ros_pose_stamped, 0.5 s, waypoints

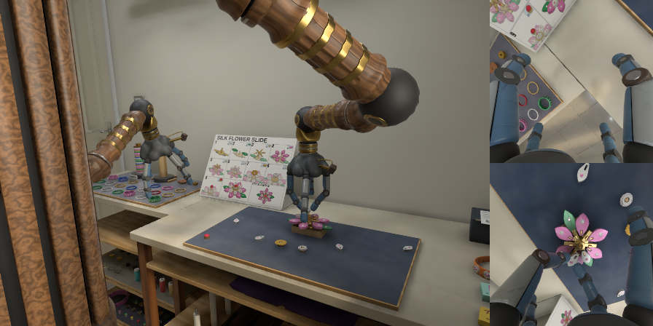R 679 -186 90, 0 0 -100, -31 95 0, 14, tips 0 -16 179, 130 0 169, 0 18 178, -131 0 169. L 582 354 144, 34 0 -94, 0 -100 0, 195, tips 0 110 179, 110 0 179, 0 -110 179, -110 0 179. Base. Camera -298 -603 470, 81 55 -21, 55 -83 -4
right_pose: {position: {x: 0.6787, y: -0.1857, z: 0.0897}, orientation: {x: 0.159, y: -0.987, z: 0.002, w: 0.002}}
right_gripper: {position: 0.0145}
right_thumb: {thumb_x: 0.0000, thumb_y: -0.0164, thumb_z: 0.1786}
right_index: {index_x: 0.1302, index_y: 0.0000, index_z: 0.1693}
right_middle: {middle_x: 0.0003, middle_y: 0.0177, middle_z: 0.1785}
right_ring: {ring_x: -0.1308, ring_y: 0.0000, ring_z: 0.1689}
left_pose: {position: {x: 0.5823, y: 0.3540, z: 0.1441}, orientation: {x: -0.985, y: 0.001, z: -0.173, w: 0.001}}
left_gripper: {position: 0.1954}
left_thumb: {thumb_x: 0.0000, thumb_y: 0.1098, thumb_z: 0.1788}
left_index: {index_x: 0.1097, index_y: 0.0000, index_z: 0.1789}
left_middle: {middle_x: 0.0000, middle_y: -0.1098, middle_z: 0.1788}
left_ring: {ring_x: -0.1098, ring_y: 0.0000, ring_z: 0.1788}
base: {forward: 0.0000, left: 0.0000, turn_left: 0.000}

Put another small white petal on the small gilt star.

right_pose: {position: {x: 0.6788, y: -0.1864, z: 0.0801}, orientation: {x: 0.155, y: -0.988, z: 0.002, w: 0.003}}
right_gripper: {position: 0.0000}
right_thumb: {thumb_x: 0.0000, thumb_y: -0.0137, thumb_z: 0.1769}
right_index: {index_x: 0.1308, index_y: 0.0000, index_z: 0.1688}
right_middle: {middle_x: 0.0003, middle_y: 0.0140, middle_z: 0.1768}
right_ring: {ring_x: -0.1303, ring_y: 0.0000, ring_z: 0.1694}
left_pose: {position: {x: 0.5824, y: 0.3538, z: 0.1441}, orientation: {x: -0.985, y: 0.001, z: -0.173, w: 0.001}}
base: {forward: -0.0001, left: 0.0000, turn_left: 0.000}
